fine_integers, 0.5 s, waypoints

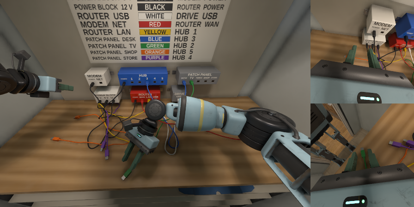R 355 91 65, -55 46 -70, 65 76 0, 32. L 590 381 222, 77 -8 -64, -9 -100 1, 34. Base. Head 0 40. Camera 188 0 476, 76 0 -64, 0 -100 0
35541,9126,6484,-8158,-22278,-3435,3216,59023,38101,22233,27963,-1253,13164,3387,0,0,0,-4,7007

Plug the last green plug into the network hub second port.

34852,9396,1466,-8066,-22377,-3422,3216,59024,38100,22243,27959,-1235,13188,3444,-4,2,-1,-4,7001
